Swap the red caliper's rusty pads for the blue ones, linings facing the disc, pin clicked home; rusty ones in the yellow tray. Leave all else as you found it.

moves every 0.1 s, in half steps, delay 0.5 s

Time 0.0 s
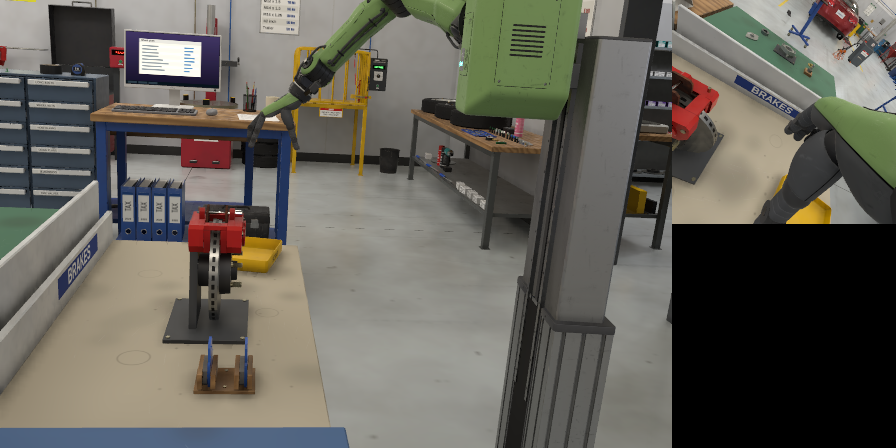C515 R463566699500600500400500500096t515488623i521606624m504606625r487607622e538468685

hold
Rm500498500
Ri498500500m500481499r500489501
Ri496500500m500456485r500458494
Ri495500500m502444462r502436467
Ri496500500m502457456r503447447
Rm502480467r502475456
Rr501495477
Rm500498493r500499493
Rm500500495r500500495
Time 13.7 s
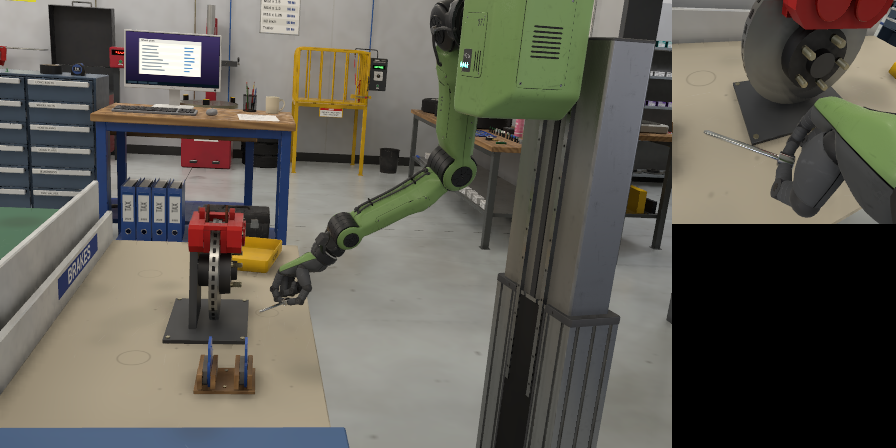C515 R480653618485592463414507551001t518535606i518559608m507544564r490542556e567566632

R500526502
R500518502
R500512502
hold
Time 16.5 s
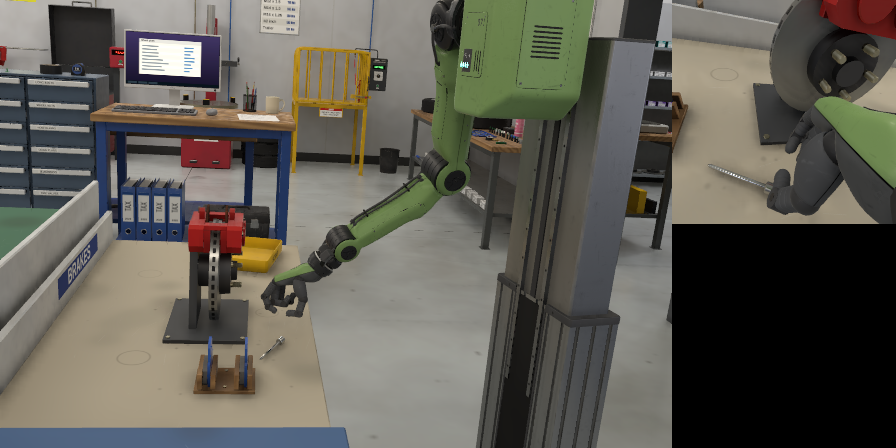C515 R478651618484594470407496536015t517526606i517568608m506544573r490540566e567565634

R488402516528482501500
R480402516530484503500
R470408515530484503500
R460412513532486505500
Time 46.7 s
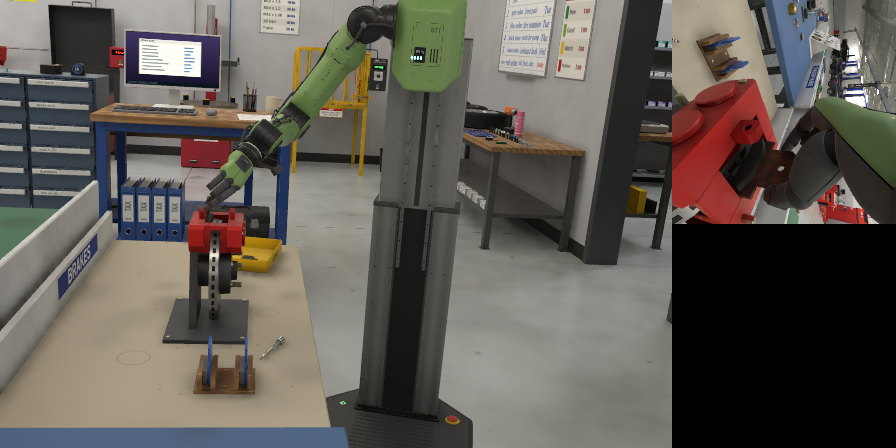C515 R432593643429570493511500401027t516517624i515574625m506544566r490541558e472555742

R500428520498506506500
R497432548500516502500
R496448576502526498500
R498472592502532494500
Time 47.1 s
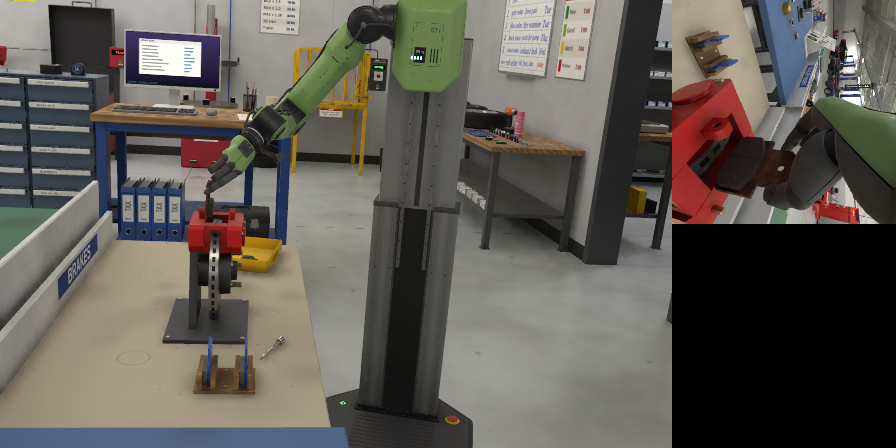C515 R432582642426567492511500401027t516517624i515574625m506544564r490542557e468552743

R500498598502534490500
R498522596502534490500
R492546586502528488500
R486568572498520484500
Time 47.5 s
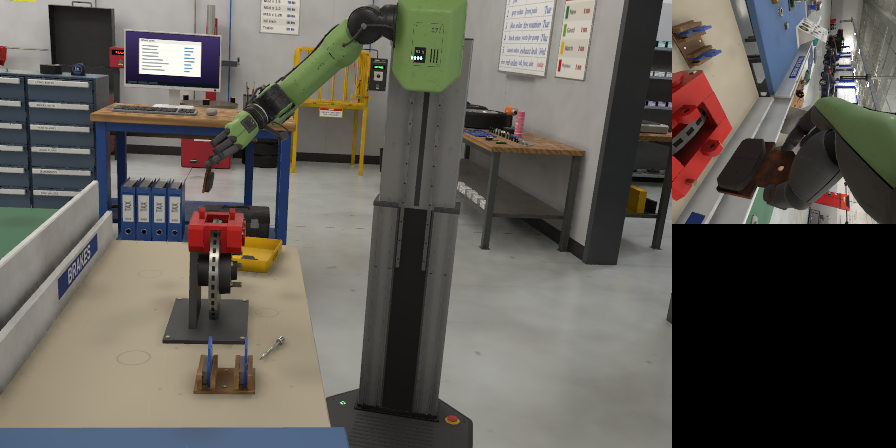C515 R431568652424566500500500400028t516517624i515574625m506545563r490542556e458542749

R481584558496512480500
R479592550495506476500
R481592546493500474500
R483592548493496472500
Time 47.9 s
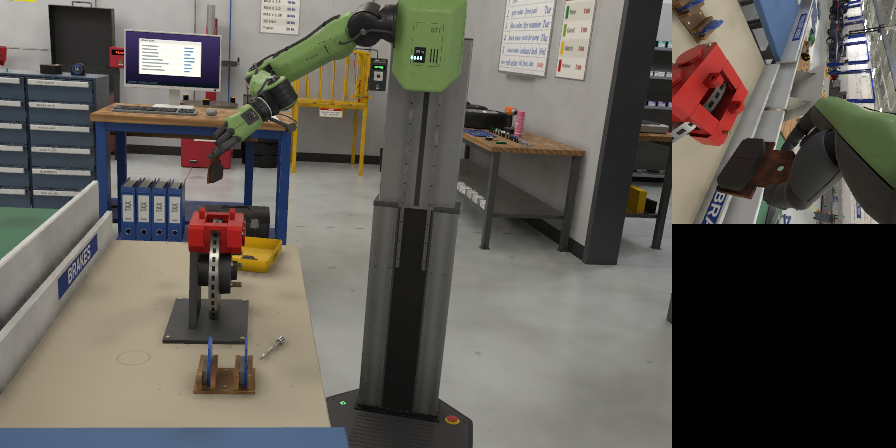C515 R430572673432571517477502403028t516517624i515574625m506545563r490542556e448525758

R485588552493494470500
R485582558493492466500t499519497r500501499
R487570560493490466500
R491556560493490470500
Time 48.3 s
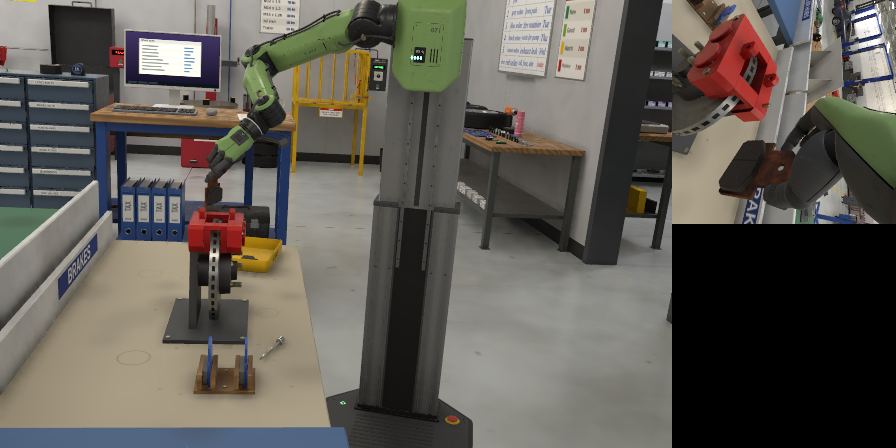C515 R426592684446582517473502404028t516517624i515574625m506545563r490542556e446516763

R497540552493492474500
R501526542494494480500
R501514528496496486500
hold
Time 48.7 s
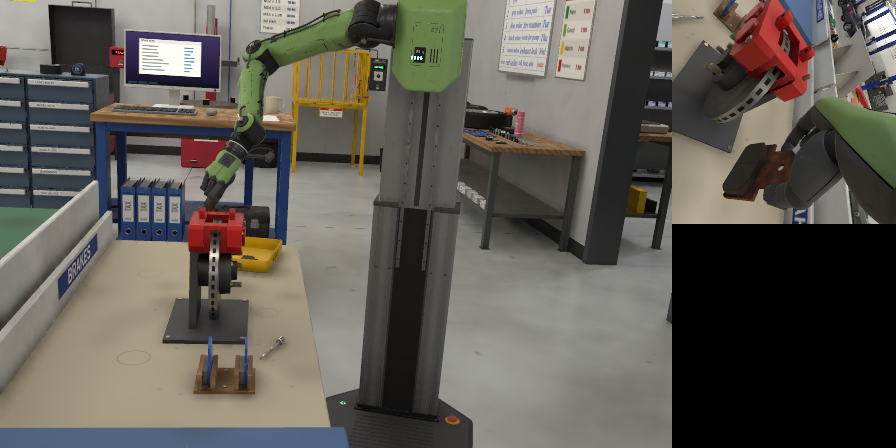C515 R423610696466594510479503402028t515517625i515574625m506545563r490543556e447513767

hold
Rt502519496
hold
hold
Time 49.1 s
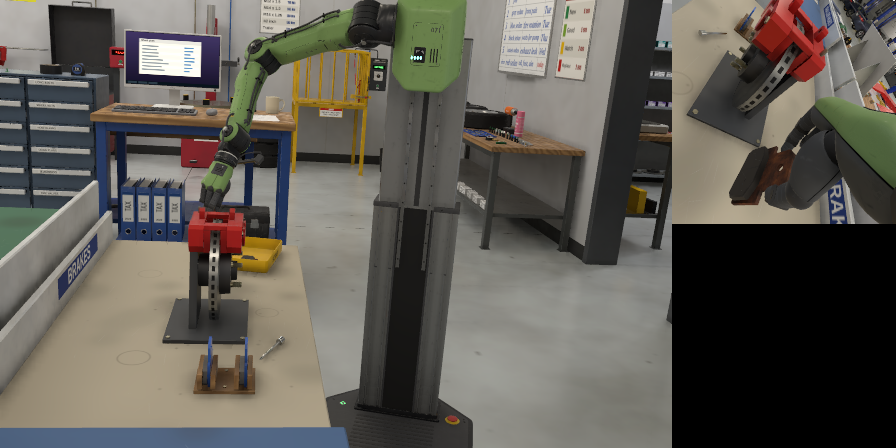C515 R423618705481598505484502401028t514517625i515574625m506545563r490543555e448512770

R502498500
hold
hold
B500500499
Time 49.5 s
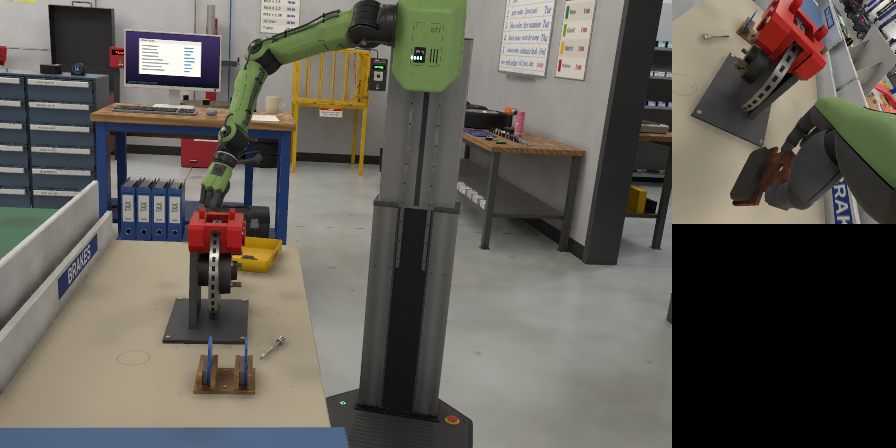C515 R423618705482598505484502401028t515517625i515574625m506545563r490543555e448512770

B500500490
B500500474
B500500456
R500500504 B500500443
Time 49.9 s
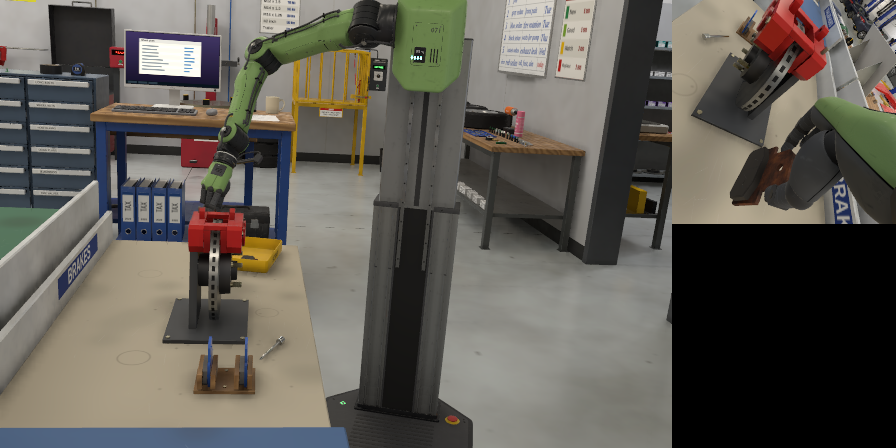C515 R423618705482598505484502401028t515517625i515574625m506545563r490543555e448512770

B500500437
B500500437
B500500443
R502498498 B500500455
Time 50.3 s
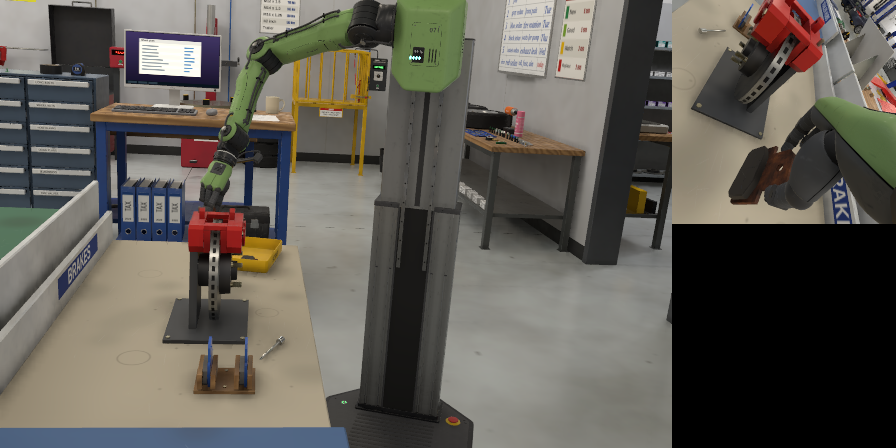C515 R421618715482598507477502403028t515517624i515574625m506545563r490543555e450512778

B500500472
R502498496 B500500489
hold
hold
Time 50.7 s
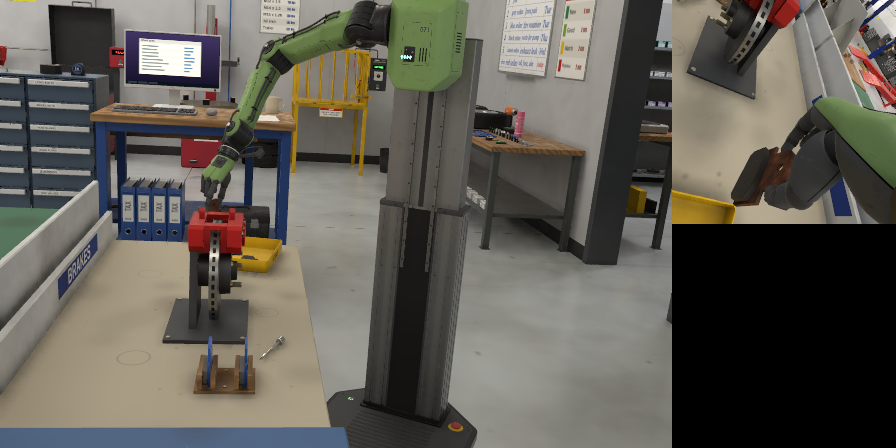C515 R418618743484598509460502409028t515517624i515574625m506545563r490543555e458512799

R500498498
Rt503519496
hold
hold
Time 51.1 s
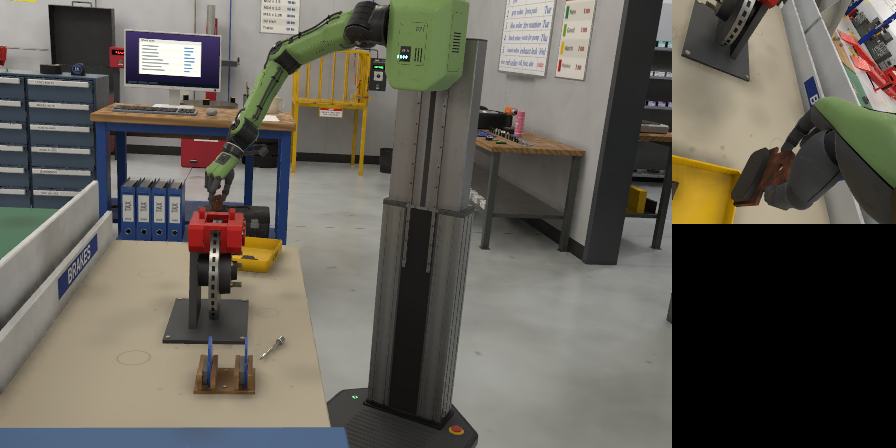C515 R418618751484598510455502411028t515517624i515574625m506545563r490543555e461512805

hold
R505510524498504494500
R509522554494506488500
R514530578490508484500
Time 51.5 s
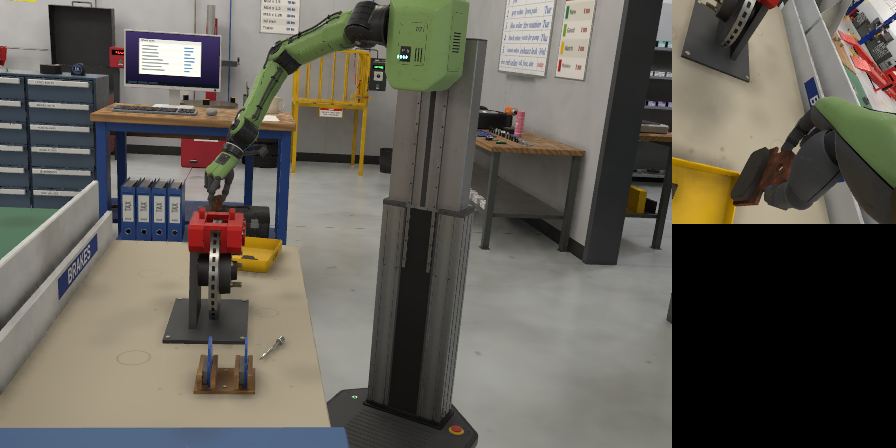C515 R418618750484598510455502411028t516517624i515574625m506545563r490543555e461512805

R520532588490512482500t500519496
R526530593490512482500
R528526591490512484500
R528524583492512488500
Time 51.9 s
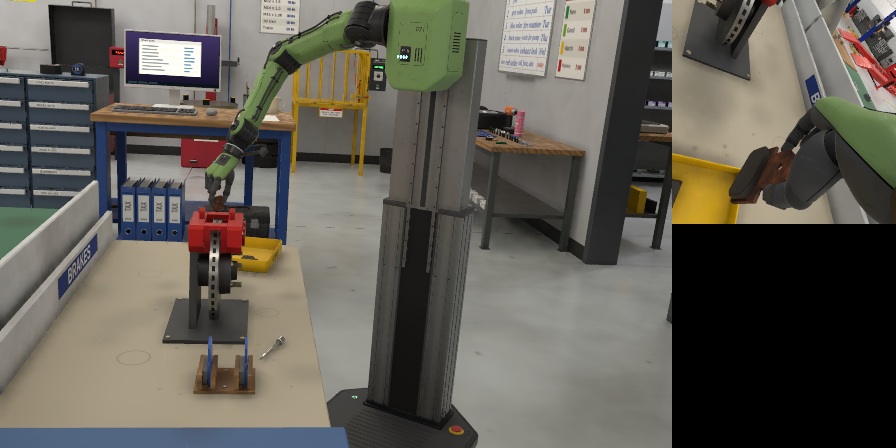C515 R419620756489599509453503412028t517517624i515574625m506545563r490543555e463513806

R528524575494512492500
R525526555496510496500
R519526532496508500500
R512518514498504502500
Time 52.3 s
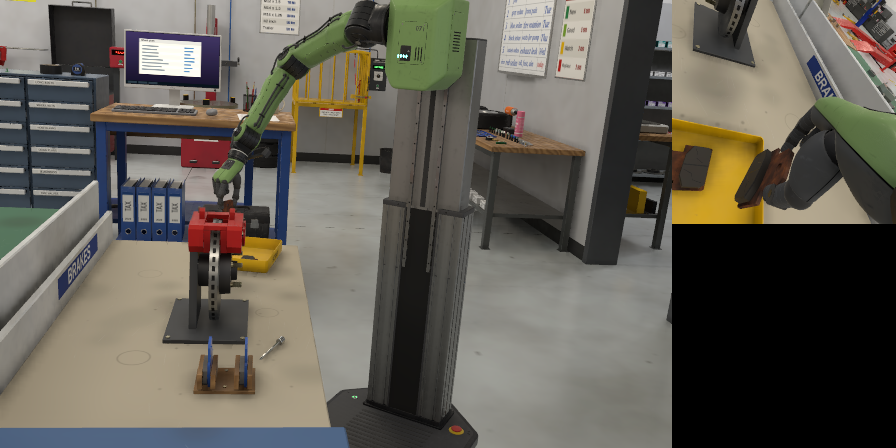C515 R425627775502600501446502416028t516517624i515574625m506545563r490543555e470517811

hold
hold
hold
R500516502506498506500
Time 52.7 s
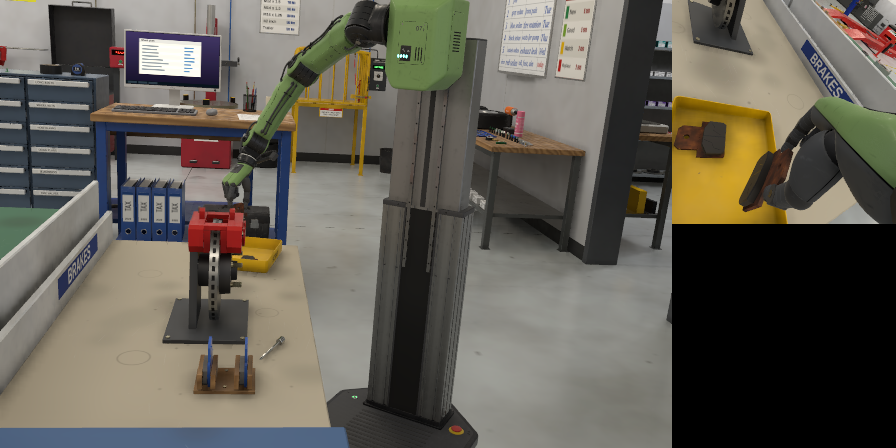C515 R430633787505600497439500420028t516517624i515574625m506545563r490543555e478523813

R502536504514498516500
R502552504516498520500
R502558502516498520500
R502556500514498516500
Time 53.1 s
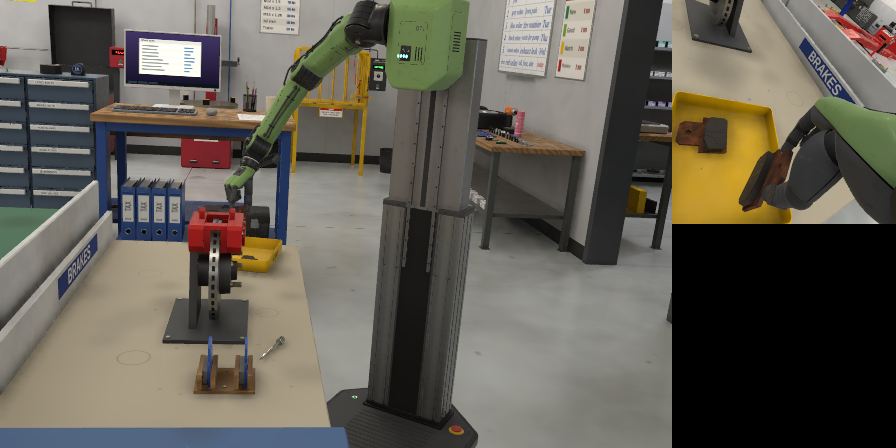C515 R431634788504600497439500421028t516517624i515574625m506545563r490543555e479524813

R502546498510498512500
R508528494
R516510488500500498500t500519496
R524502483498500496500
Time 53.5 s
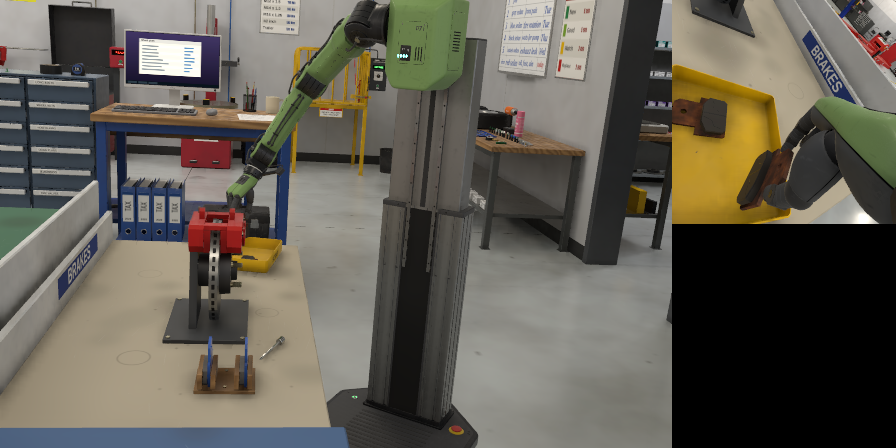C515 R431644789490599507440500420028t516517624i515574625m506545563r490543555e485534809

R531504477496500494500
R535510473
R537518473498500496500
R537526475
